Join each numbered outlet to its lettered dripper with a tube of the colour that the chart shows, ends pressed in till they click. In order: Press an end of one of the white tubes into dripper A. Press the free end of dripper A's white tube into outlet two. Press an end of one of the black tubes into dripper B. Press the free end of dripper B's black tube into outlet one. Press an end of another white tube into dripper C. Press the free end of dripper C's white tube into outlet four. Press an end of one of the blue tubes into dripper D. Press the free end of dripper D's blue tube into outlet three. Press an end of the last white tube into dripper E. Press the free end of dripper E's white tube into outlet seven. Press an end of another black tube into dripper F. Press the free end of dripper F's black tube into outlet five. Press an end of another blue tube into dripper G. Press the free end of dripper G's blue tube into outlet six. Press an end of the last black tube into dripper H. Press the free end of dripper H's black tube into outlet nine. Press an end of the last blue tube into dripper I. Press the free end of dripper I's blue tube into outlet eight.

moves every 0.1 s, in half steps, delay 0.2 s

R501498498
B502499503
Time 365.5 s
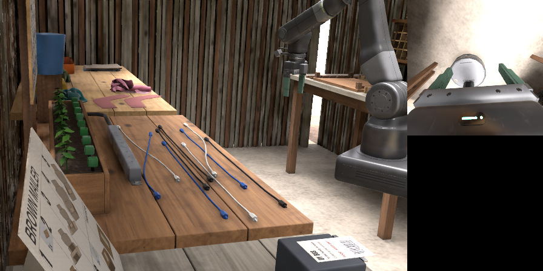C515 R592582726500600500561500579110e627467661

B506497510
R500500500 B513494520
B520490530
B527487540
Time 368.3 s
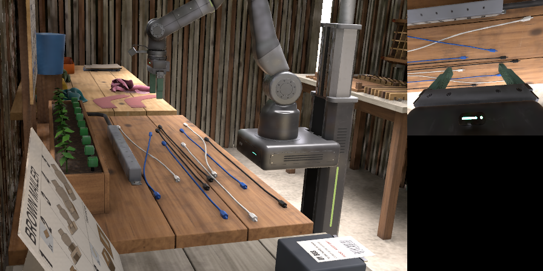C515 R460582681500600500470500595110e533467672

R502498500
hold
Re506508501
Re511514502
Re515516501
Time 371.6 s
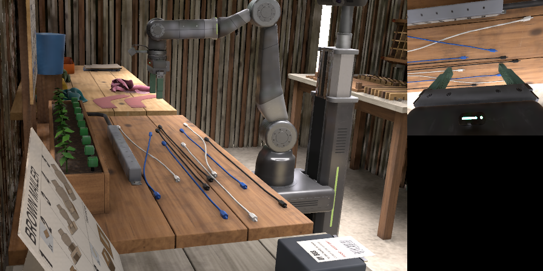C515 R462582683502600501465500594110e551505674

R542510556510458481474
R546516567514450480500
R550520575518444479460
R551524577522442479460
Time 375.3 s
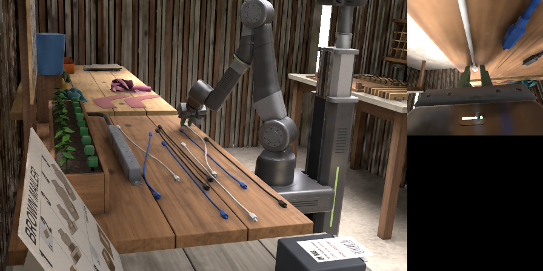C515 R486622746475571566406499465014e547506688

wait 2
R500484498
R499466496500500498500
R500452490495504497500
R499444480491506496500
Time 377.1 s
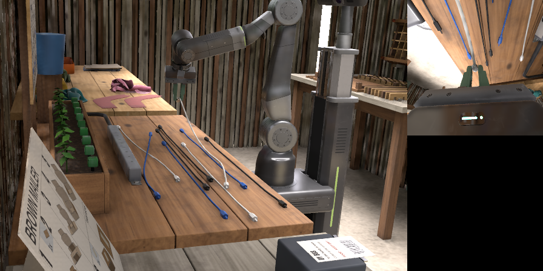C515 R479587695495594533401499488014e568502675

R478480378475514498500
R478484380475514498500
R477486382473514500500
R476488380474514502500
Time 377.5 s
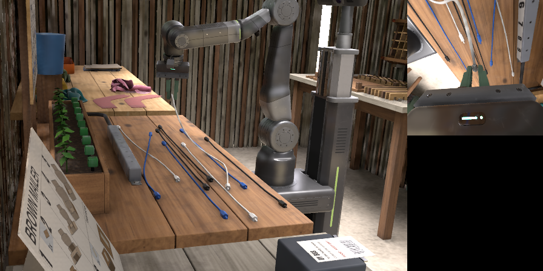C515 R474582665500599513400500498014e562503672

R476488378474516502500
R475490376474516502500
R474492379474514502500
R474494379476514502500
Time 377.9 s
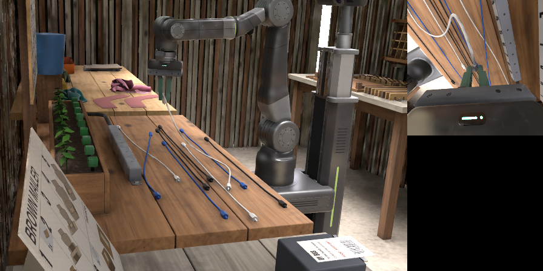C515 R469579639499600494400499508014e557504668

R472496381476514503500
R472496381474514504500
R472496381474516504500
R472498381475516506500
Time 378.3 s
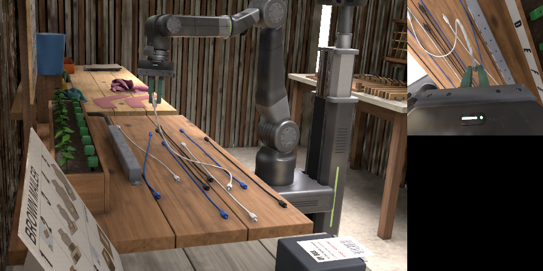C515 R463578613496597477401500517014e550506662

R470500380475514508500
R470502380475514508500
R468502382475514508500
R468504382475516508500
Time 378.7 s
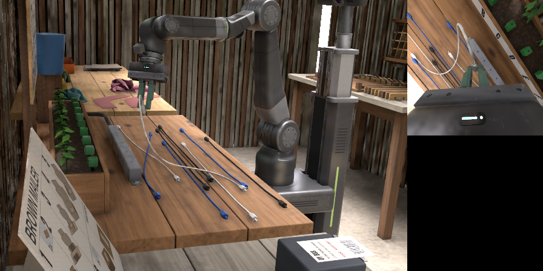C515 R458577590490592463403499525014e545508654

R467506383475516508500
R467508383475514508500
R465508383476514510500
R463510385476514512500
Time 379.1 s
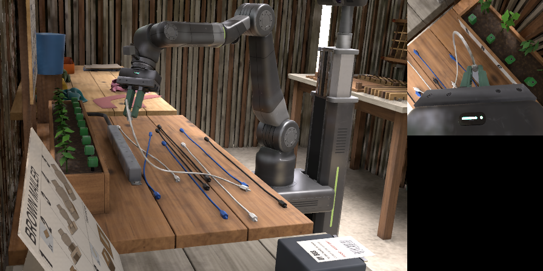C515 R452578564481584449406500534014e539513643

R464514391478514511500
R465516403479514509500
R470516423485510506500
R476516442493504504500
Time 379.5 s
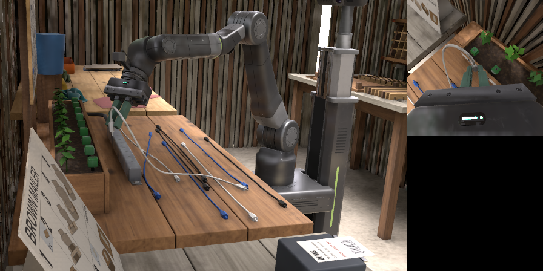C515 R445580540471573438410500543014e533520631

R481516461
R486512476
R494504491
hold
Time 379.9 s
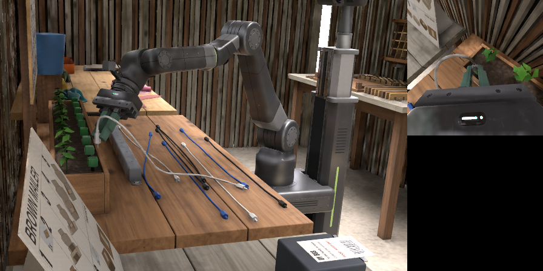C515 R440584528468570436411500545014e529526624

hold
hold
hold
hold
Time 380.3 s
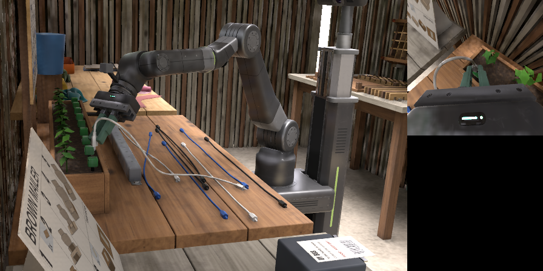C515 R440584527467569436411500545014e529526624

R501498504
R501496506
hold
hold
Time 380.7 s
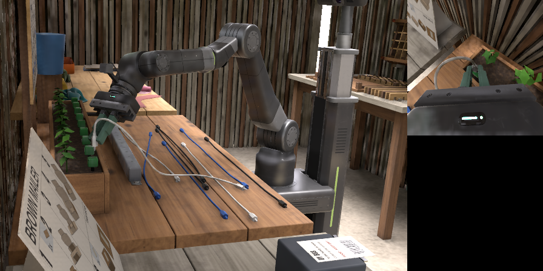C515 R440584527467569436411500545014e529526624

hold
R498506500502500500500
R494516499501500498500
R494518499
R496512501
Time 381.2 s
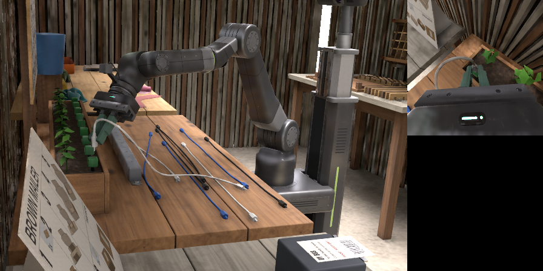C515 R439586527468570437411500545014e528527623

R500510502
R502514501
R502516501
R502520501
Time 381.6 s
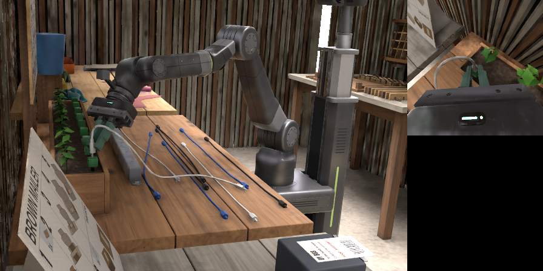C515 R438589527468570436411500545014e527528623

R502524501
R500526502
R500524502
hold
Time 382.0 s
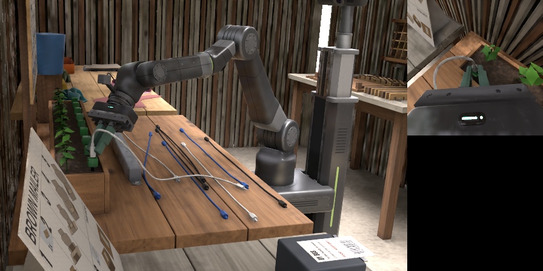C515 R438592527467569436411500545014e527528622

hold
R502514500505500497514
R502510500505500497508
R502506501
R502504501502500500513
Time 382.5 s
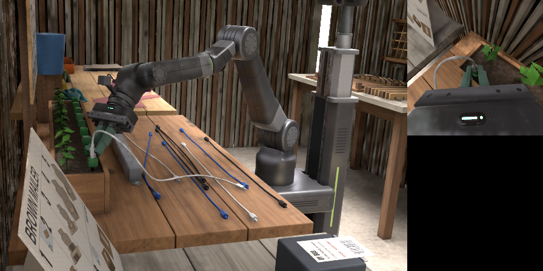C515 R438592527467570436411500545014e527528622

R500502502
hold
hold
R503494505
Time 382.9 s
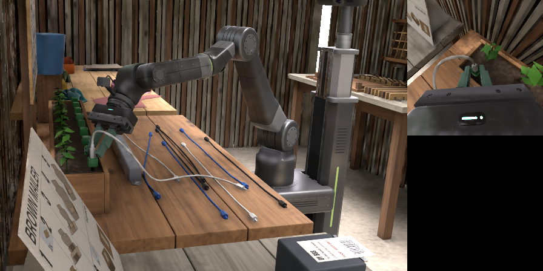C515 R438592527468570437411500545027e527528622

R509482514
R517468529500502500500
R525456546505508497500
R536454557513516493504
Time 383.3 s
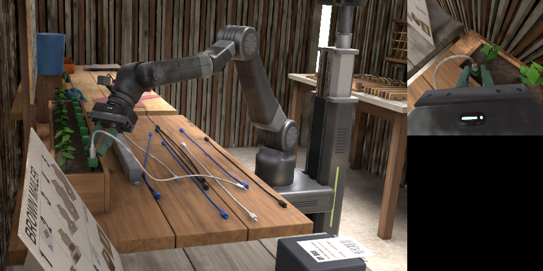C515 R439590529468570437411500546027e529526625

R550462564521530485500
R561474568529544477508
R571488568532550472500
R577496566532552470500
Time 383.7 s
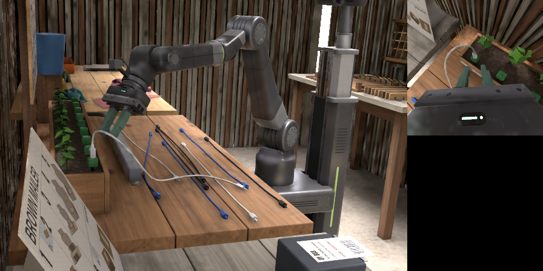C515 R450581542464582455422501563035e538518631

R582504563529552467500
R587510558526552463500
R591514555522552460500
R594518552519552457505
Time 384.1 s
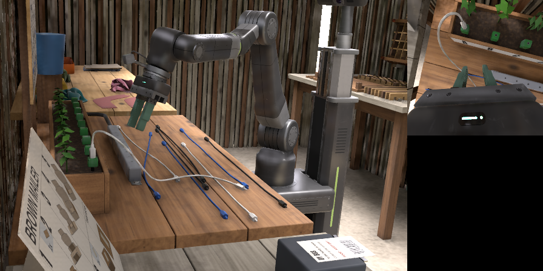C515 R464582554472594482447501585035e544516631

R593522548514552456500
R594526542510552455500
R595530537506552454500
R594532534502550454497
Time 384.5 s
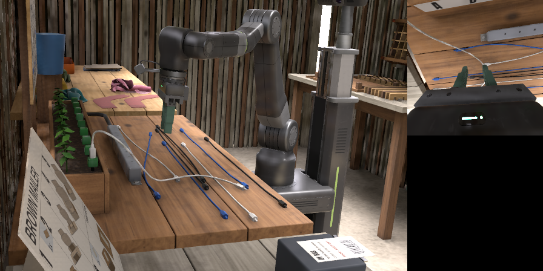C515 R486587565503600500488501599040e546515633

R591534528496550456500
R590538524492552455500
R587542519488552456500
R581546514484552457500
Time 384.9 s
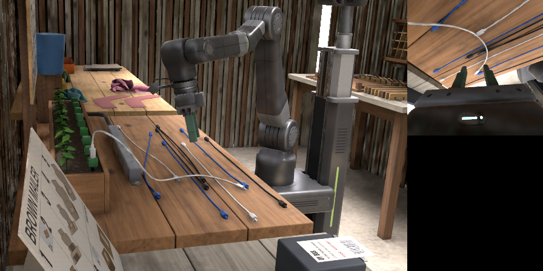C515 R503593570530595493521501598037e548511640

R571550506481550461500
R560550501480546466500
R545546498481538472500
R530540495483530479500
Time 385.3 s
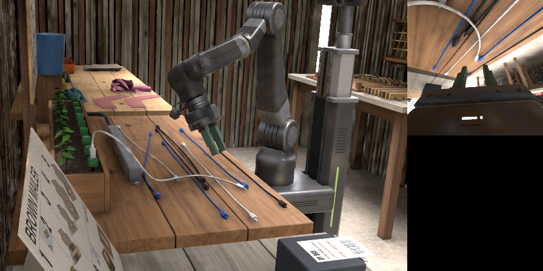C515 R521605572550579464558500582037e550509647

R517532494489516490500
R510522498497506497500
R506512499
hold
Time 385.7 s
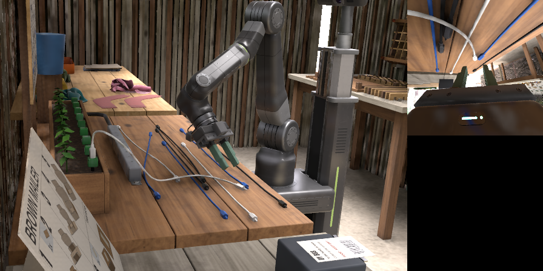C515 R525612571551571452569500573037e548509647

hold
hold
R500512500503500505484
R503528495509500510500
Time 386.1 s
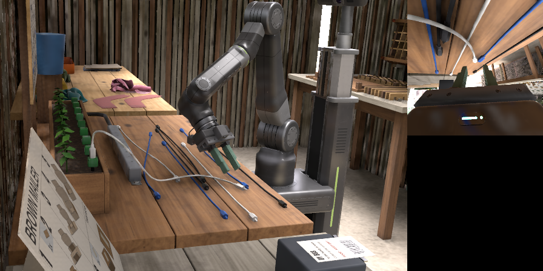C515 R525613571551571452569500573037e548509646

R508534492
R512532489503500503500
R510524491
R511516493
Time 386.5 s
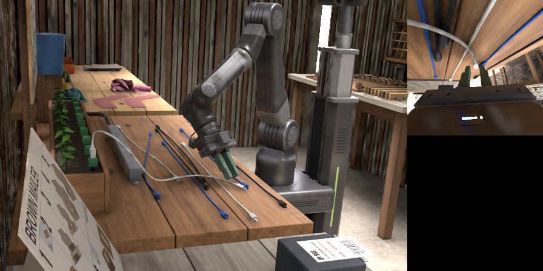C515 R527620569548575455569500573021e548510643

R511508493
R512504491
R514500491
R515500492
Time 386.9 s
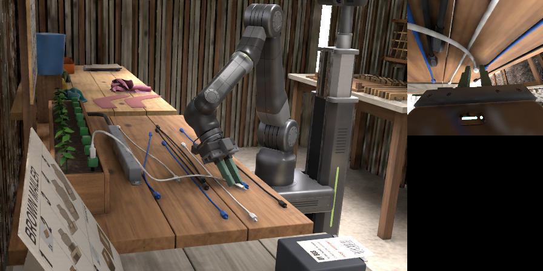C515 R529622567548575455569500573021e548511641

R511500493
R507500496
hold
R502498501
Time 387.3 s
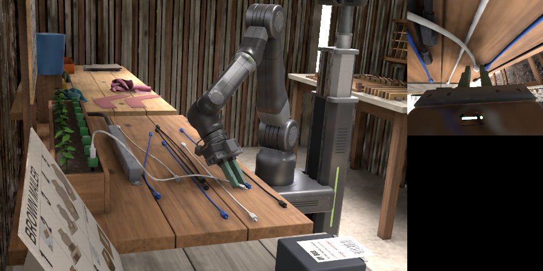C515 R531622565548575455569500573021e549511640

R500498502498500500480
hold
R500500502500500500500
hold
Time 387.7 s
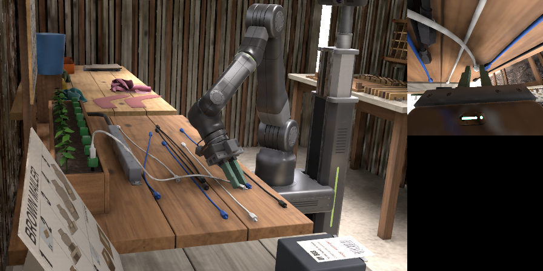C515 R531622565548575454569501573021e549511640

hold
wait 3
R500478502503496503500
R497454505506492507500
R493434512512480516500
